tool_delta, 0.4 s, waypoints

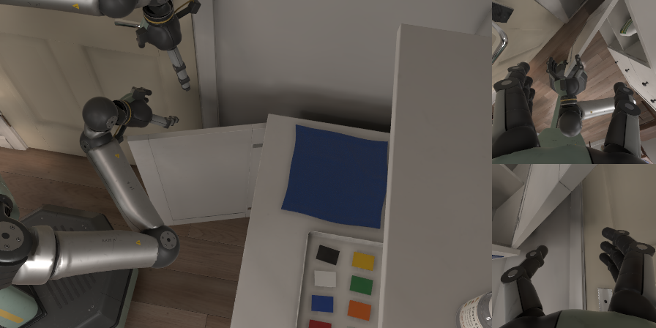R -199 1208 712, 42 76 50, -80 5 60, 85, tips 0 -52 145, 23 50 147, 0 50 147, -23 50 147. L -150 977 704, 0 100 0, 58 0 -82, 126, tips 0 76 145, 23 -74 147, 0 -74 147, -23 -74 147. Camera 2060, 2 91 42, 100 -3 0

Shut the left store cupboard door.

R505566615501515511499t500500500i500500500m500500500r500500500 L500499500500500500500
